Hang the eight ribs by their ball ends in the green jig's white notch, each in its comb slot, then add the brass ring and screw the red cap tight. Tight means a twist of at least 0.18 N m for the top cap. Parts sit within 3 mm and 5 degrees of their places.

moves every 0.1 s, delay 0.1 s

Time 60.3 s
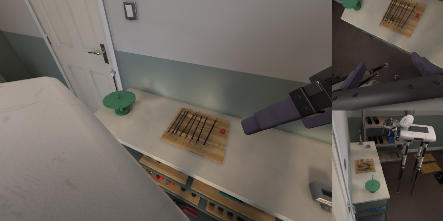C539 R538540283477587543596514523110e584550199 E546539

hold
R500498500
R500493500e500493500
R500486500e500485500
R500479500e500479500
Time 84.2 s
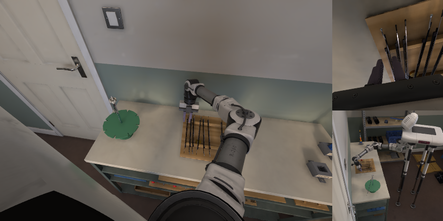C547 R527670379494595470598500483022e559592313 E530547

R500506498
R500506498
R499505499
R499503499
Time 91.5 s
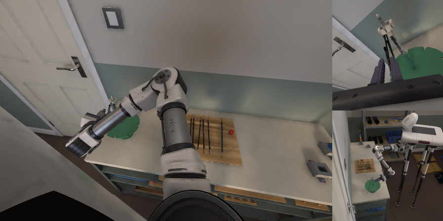C547 R423626358499533594593534489014e499566330 E530547

R510500488492482482500
R516501491492482481500
R521503493493482481508
R526505495493482481500e543483490
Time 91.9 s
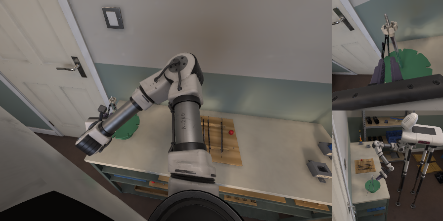C547 R429626353486545588599508512014e509554327 E530547

R531506496494482481500e554495490
R536507498494481481500e560501486
R540508498494481481500e562504481
R542509497494482481500e562507477
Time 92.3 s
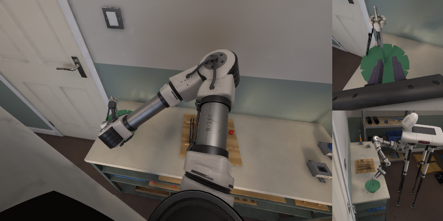C547 R443629352477558579591483539022e530550322 E530547

R545511497495482480500e560509473
R547512498496481480500e558507468
R549512497496481481500e553507464
R550512495496481481500e549507461
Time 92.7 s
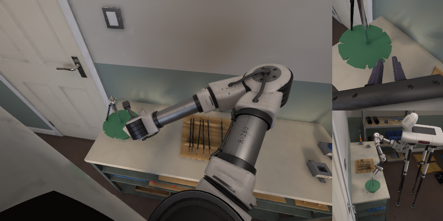C547 R462633351476570568569463563022e555553311 E530547

R551513494497481480500e542506461
R551514494497481480500e536505461
R550514493497481480500e528498463
R549514492498481480500e524497464
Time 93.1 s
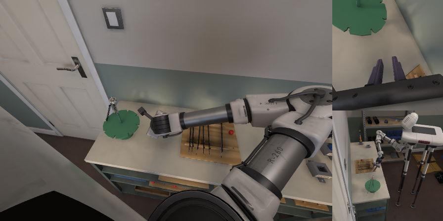C547 R484639348480579558537452579022e574556294 E530547

R549515491498480480500e521499465
R548515490498480481500e518499466
R546515490499480481500e512496471
R544514490499480481500e511499473
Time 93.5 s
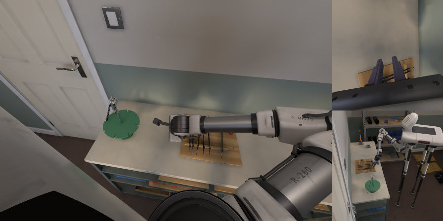C547 R504645345487585551498449586022e583555279 E530547

R542514490499480481500e510500475
R540514491500480481500e510504476
R538515491500480481500e509507478
R535515492501480482500e507505480
